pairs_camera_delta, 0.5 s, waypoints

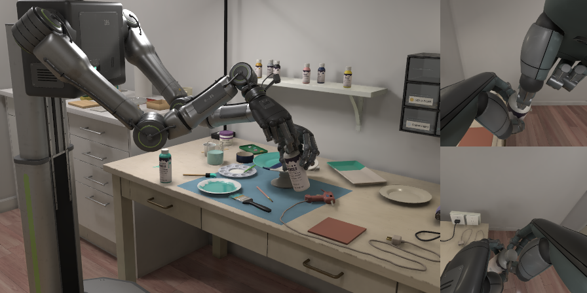R 199 -1 1386, 34 89 30, 34 18 -92, 19, tips 14 36 147, 29 74 149, 6 72 149, -12 52 67, -26 50 60. L 225 52 1403, -9 90 -44, -86 15 49, 40, tips 18 -22 149, 29 -79 150, 7 -81 150, -12 -51 66, -26 -50 60. Camera 682, 0 -96 -27

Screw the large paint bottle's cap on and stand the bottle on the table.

R: position x=+0 y=-1 z=+1 rotation rx=+6.8 ry=+17.7 rz=+6.4 grip=-16 thumb thumb_x=+13 thumb_y=+39 thumb_z=-17 index index_x=-4 index_y=-22 index_z=-9 middle middle_x=+0 middle_y=-18 middle_z=-9 ring ring_x=+0 ring_y=+0 ring_z=+0 little little_x=+1 little_y=+0 little_z=+0 | L: position x=+0 y=+0 z=+0 rotation rx=-0.1 ry=-0.1 rz=-0.1 grip=-15 thumb thumb_x=+6 thumb_y=-50 thumb_z=-18 index index_x=-4 index_y=+22 index_z=-7 middle middle_x=-1 middle_y=+24 middle_z=-10 ring ring_x=+0 ring_y=+0 ring_z=+0 little little_x=+1 little_y=+1 little_z=+1
